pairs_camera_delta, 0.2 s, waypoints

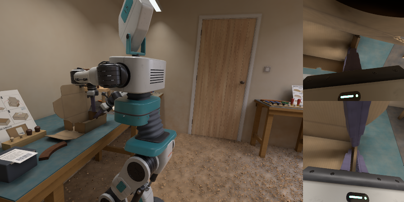R -439 125 1275, -71 62 35, 30 -18 94, 15. L -452 73 1266, -1 96 30, -12 -29 95, 0. Base. Camera 434, 5 -98 -20

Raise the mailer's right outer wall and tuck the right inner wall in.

R: position x=-2 y=+2 z=+0 grip=+9 | L: position x=+0 y=-3 z=+1 rotation rx=-0.8 ry=-0.2 rz=+0.2 | base forward=+0 left=+0 turn_left=+0.0
